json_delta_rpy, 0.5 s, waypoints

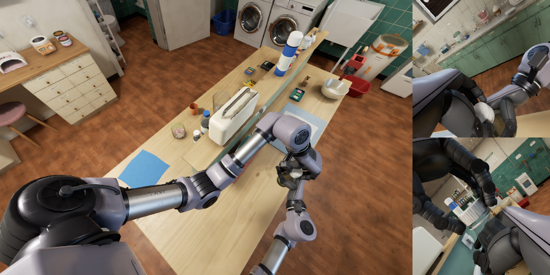R 589 29 291, 18 97 -16, 98 -17 7, 0, tips 15 37 121, 21 54 123, 5 43 119, -11 48 120, -32 64 109. L 575 -21 356, 0 0 -100, -47 88 0, 35, tips 15 -22 124, 23 -72 126, 5 -72 126, -13 -72 122, -34 -74 110. Base. Camera 204 51 921, 34 39 -86, 75 -66 0

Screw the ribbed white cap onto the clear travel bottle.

{"right": {"position": {"x": 0.1, "y": -0.1, "z": 0.3}, "rotation": {"roll": -0.1, "pitch": 0.0, "yaw": 0.2}, "thumb": {"thumb_x": -0.6, "thumb_y": 14.8, "thumb_z": -4.9}, "index": {"index_x": 0.0, "index_y": -7.6, "index_z": -2.5}, "middle": {"middle_x": 0.0, "middle_y": -2.0, "middle_z": -2.0}, "ring": {"ring_x": -0.1, "ring_y": -1.1, "ring_z": -0.1}, "little": {"little_x": -1.2, "little_y": -1.0, "little_z": 0.1}}, "left": {"position": {"x": 0.2, "y": -0.1, "z": 0.2}, "grip": 0.18, "thumb": {"thumb_x": 0.9, "thumb_y": -6.9, "thumb_z": -0.8}, "index": {"index_x": -0.5, "index_y": 7.9, "index_z": -0.8}, "middle": {"middle_x": 0.0, "middle_y": 6.1, "middle_z": -0.5}, "ring": {"ring_x": 1.4, "ring_y": 10.7, "ring_z": 0.0}, "little": {"little_x": 1.8, "little_y": 10.8, "little_z": 0.0}}, "base": {"forward": 0.0, "left": 0.1, "turn_left": 0.0}}
